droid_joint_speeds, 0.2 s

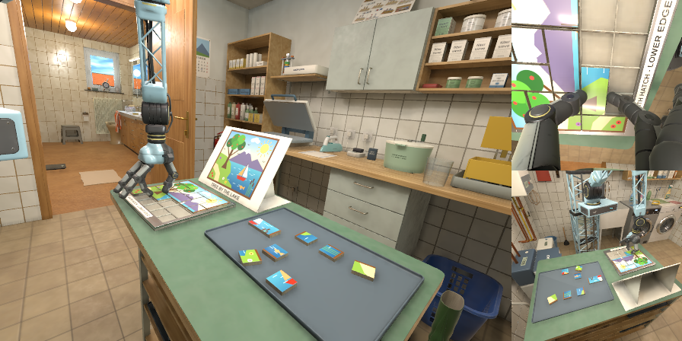R joints 6 45 15 125 -44 15 -118, 563 63 42, 0 0 -100, -97 25 0, 33, tips 0 -29 176, 30 124 157, 0 27 178, -30 125 157. Torso joints 621. Base. Camera 29 -651 363, 84 48 -26, 51 -86 8

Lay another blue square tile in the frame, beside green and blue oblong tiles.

[0.10, -0.09, 0.10, 0.03, 0.05, 0.08, -0.04, 0.78, 0.000, 0.000, 0.000, 0.000, 0.000, 0.000, 0.000, 0.000, 0.000, 0.000, 0.000, 0.000, 0.000, 0.000, 0.000, 0.00]
